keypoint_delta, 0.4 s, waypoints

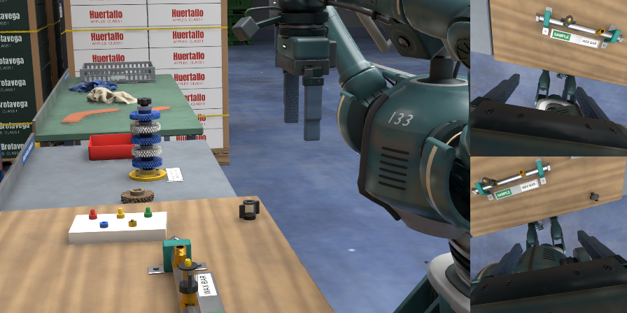R 92 132 1177, 0 100 0, -14 0 99, 110. L 90 184 912, 0 100 0, -14 0 99, 110. Base. Camera 512, 0 25 97, 100 1 0

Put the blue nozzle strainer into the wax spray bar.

R500500501501500499501500499 L500500501501500499501500499 B538539518
